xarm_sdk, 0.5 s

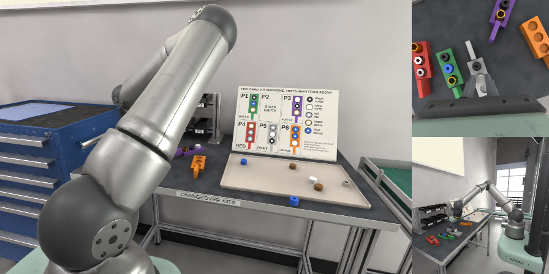R 506 183 58, 30 -8 -95, -24 -97 0, 22. Base. Camera -149 -199 385, 91 22 -35, 24 -97 1
arm.set_servo_cartesian([506.4, 183.4, 57.9, 179.8, -18.0, -14.1])
arm.set_gripper_position(169)
base.move(0.0, 0.0, 0.0)

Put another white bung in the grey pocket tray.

arm.set_servo_cartesian([506.5, 183.1, 35.1, 179.8, -18.0, -14.1])
arm.set_gripper_position(3)
base.move(0.0, 0.1, 0.0)
